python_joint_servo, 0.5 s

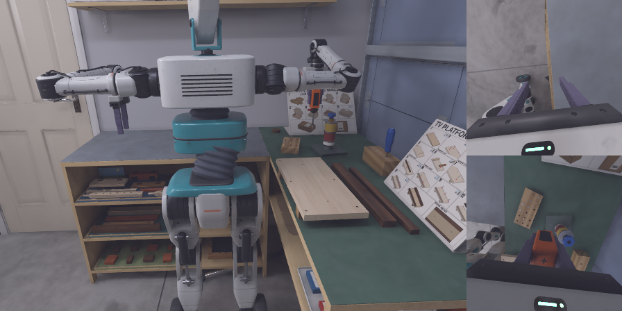R joints 63 80 -40 95 -93 115 13, 384 -508 261, -2 0 -100, -1 -100 0, 42. L joints 102 97 -97 126 92 -95 -59, 302 420 173, 0 0 -100, 100 3 0, 81. Torso joints 389. Base. Camera -1040 -46 542, 93 -3 -36, -4 -100 -2
right.servo_j([1.106, 1.399, -0.694, 1.650, -1.617, 2.010, 0.221])
right.gripper.move(0.042)
left.servo_j([1.777, 1.692, -1.696, 2.207, 1.600, -1.651, -1.025])
left.gripper.move(0.081)
torso.move(0.389)
base.move(0.000, 0.000, 0.000)

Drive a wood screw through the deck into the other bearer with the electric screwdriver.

right.servo_j([1.303, 1.106, -0.983, 1.385, -1.760, 1.902, 0.227])
right.gripper.move(0.032)
left.servo_j([1.778, 1.694, -1.695, 2.206, 1.602, -1.653, -1.027])
torso.move(0.388)
